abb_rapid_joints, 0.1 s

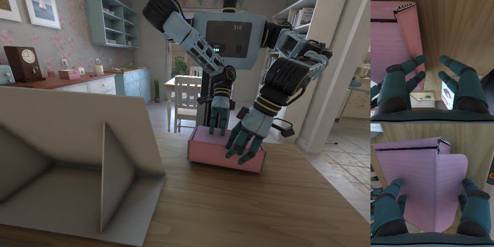R joints 98 8 -129 117 52 -70 -48, 393 -36 63, 47 -7 -88, -87 13 -47, 112, tips 19 -64 131, 19 65 131, -19 64 131, -19 -64 131. L joints 68 9 -77 53 84 -74 -150, 557 -5 83, -6 -33 -94, 99 -16 0, 26, tips 19 21 131, 19 -21 131, -19 -21 131, -19 21 131. Torso joints 759. Base. Camera 958 -128 323, -92 -4 -38, -7 100 5
T_ROB_R: MoveAbsJ [97.6,8.5,-129.0,117.2,52.0,-69.6,-48.4], vmax, fine, tool0;
T_ROB_R: g_MoveTo 111.7;
T_ROB_R: Set_thumb [18.9,-64.2,131.0];
T_ROB_R: Set_index [18.6,64.8,131.1];
T_ROB_R: Set_middle [-18.6,64.4,130.9];
T_ROB_R: Set_ring [-18.6,-64.2,131.3];
T_ROB_L: MoveAbsJ [68.3,9.2,-76.7,53.0,84.4,-74.1,-149.7], vmax, fine, tool0;
T_ROB_L: g_MoveTo 25.7;
T_ROB_L: Set_thumb [18.6,21.3,131.4];
T_ROB_L: Set_index [18.6,-20.6,130.7];
T_ROB_L: Set_middle [-18.6,-21.3,130.6];
T_ROB_L: Set_ring [-18.6,21.0,131.0];
Set_torso [758.5];
Set_base [0.0,0.0,0.0];

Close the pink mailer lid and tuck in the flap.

T_ROB_R: MoveAbsJ [97.3,7.9,-129.6,116.8,50.8,-70.2,-47.5], vmax, fine, tool0;
T_ROB_R: g_MoveTo 108.5;
T_ROB_R: Set_thumb [18.8,-64.3,131.0];
T_ROB_R: Set_index [18.6,60.9,132.7];
T_ROB_R: Set_middle [-18.6,61.0,132.2];
T_ROB_R: Set_ring [-18.6,-63.6,130.9];
T_ROB_L: MoveAbsJ [69.2,9.7,-76.3,54.3,84.6,-75.1,-148.9], vmax, fine, tool0;
T_ROB_L: g_MoveTo 30.3;
T_ROB_L: Set_thumb [18.6,21.2,131.5];
T_ROB_L: Set_index [18.6,-25.5,132.7];
Set_base [0.0,-0.1,0.0];
